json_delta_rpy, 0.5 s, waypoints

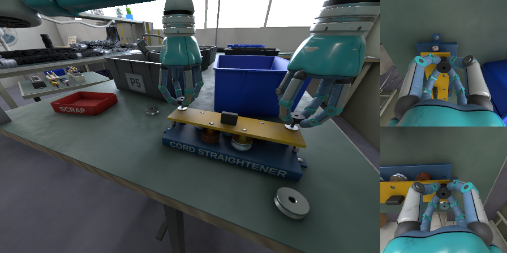R 444 -64 88, 0 1 -100, -74 -68 0, 21, tips 0 -17 122, 17 0 122, 0 17 122, -17 0 122. L 444 165 87, 0 -2 -100, 72 70 -1, 21, tips 0 17 122, 17 0 122, 0 -17 122, -17 0 122. Base. Head 22 32. Camera 161 33 212, 78 31 -54, 37 -93 0

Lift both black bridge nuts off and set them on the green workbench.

{"right": {"position": {"x": -8.4, "y": -7.0, "z": 18.4}, "rotation": {"roll": 0.1, "pitch": 0.0, "yaw": -0.2}, "grip": 0.05, "thumb": {"thumb_x": 0.0, "thumb_y": 24.5, "thumb_z": -16.5}, "index": {"index_x": -33.0, "index_y": -1.0, "index_z": -24.5}, "middle": {"middle_x": 0.0, "middle_y": -34.5, "middle_z": -26.5}, "ring": {"ring_x": 33.5, "ring_y": -1.0, "ring_z": -25.5}}, "left": {"position": {"x": -11.3, "y": 0.1, "z": 17.9}, "rotation": {"roll": 0.0, "pitch": 0.0, "yaw": -0.1}, "grip": 0.05, "thumb": {"thumb_x": 0.0, "thumb_y": -25.0, "thumb_z": -16.5}, "index": {"index_x": -33.0, "index_y": -1.0, "index_z": -24.5}, "middle": {"middle_x": -1.0, "middle_y": 33.0, "middle_z": -24.5}, "ring": {"ring_x": 32.5, "ring_y": -1.0, "ring_z": -23.5}}, "base": {"forward": -0.1, "left": 0.0, "turn_left": 0.0}}
